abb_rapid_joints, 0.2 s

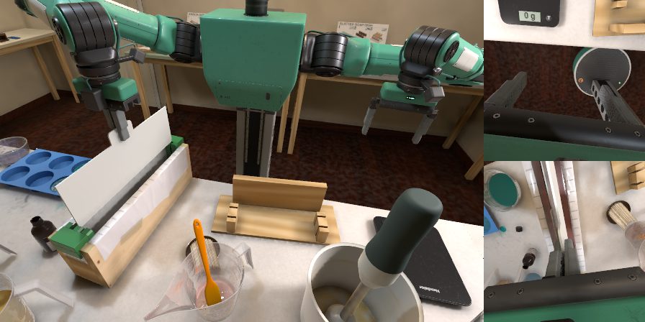R joints 120 40 -110 101 -67 86 62, 572 -194 287, 0 1 -100, 11 99 1, 3. L joints 120 92 -100 134 -76 105 -142, 348 417 252, 0 0 -100, -10 -99 0, 110. Torso joints 710. Base. Camera 971 159 582, -77 -16 -61, -22 98 2
T_ROB_R: MoveAbsJ [120.4,40.2,-110.2,101.3,-67.2,85.7,62.4], vmax, fine, tool0;
T_ROB_R: g_MoveTo 2.7;
T_ROB_L: MoveAbsJ [120.4,92.2,-99.8,134.4,-76.1,105.1,-141.9], vmax, fine, tool0;
T_ROB_L: g_MoveTo 110.0;
Set_torso [709.7];
Set_base [0.0,0.0,0.0];

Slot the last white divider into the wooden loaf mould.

T_ROB_R: MoveAbsJ [119.7,40.3,-110.5,101.7,-67.9,85.0,62.6], vmax, fine, tool0;
T_ROB_R: g_MoveTo 0.0;
Set_base [0.1,-0.1,0.0];
